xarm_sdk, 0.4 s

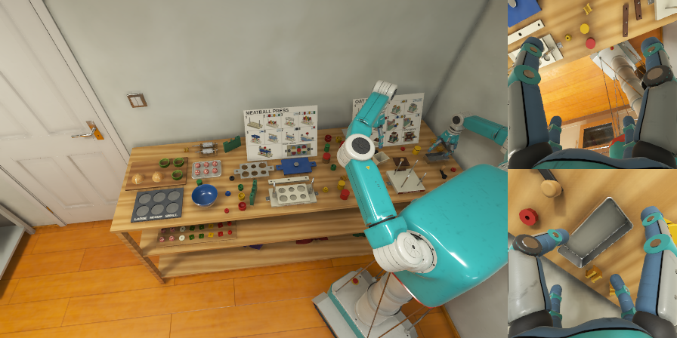R 392 -659 88, -1 -1 -100, 92 -39 -1, 72, tips 0 -43 123, 72 0 123, 0 43 123, -72 0 123. L 468 -54 418, 0 0 -100, 0 -100 0, 126, tips 0 73 123, 73 0 123, 0 -73 123, -73 0 123. Base. Camera -55 747 1211, 58 -29 -76, -49 -87 -4
right.set_servo_cartesian([391.6, -658.9, 88.1, -179.4, 0.6, 67.0])
right.set_gripper_position(488)
right.move_thumb(0.0, -42.9, 123.0)
right.move_index(72.4, 0.0, 123.3)
right.move_middle(0.0, 42.8, 123.1)
right.move_ring(-72.4, 0.0, 123.3)
left.set_servo_cartesian([468.0, -54.0, 418.1, -179.9, 0.1, 0.0])
left.set_gripper_position(850)
left.move_thumb(0.0, 72.7, 123.1)
left.move_index(72.8, 0.0, 123.1)
left.move_middle(0.0, -72.8, 123.1)
left.move_ring(-72.8, 0.0, 123.1)
base.move(0.0, 0.0, 0.0)

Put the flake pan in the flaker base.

right.set_servo_cartesian([391.3, -657.8, 48.4, -179.3, 0.6, 66.5])
right.set_gripper_position(483)
right.move_thumb(0.0, -42.7, 123.4)
right.move_index(72.3, 0.0, 123.3)
right.move_middle(0.0, 43.4, 123.3)
right.move_ring(-72.3, 0.0, 123.3)
left.set_servo_cartesian([468.1, -54.0, 418.0, -179.9, 0.1, 0.0])
base.move(0.1, 0.0, 0.0)
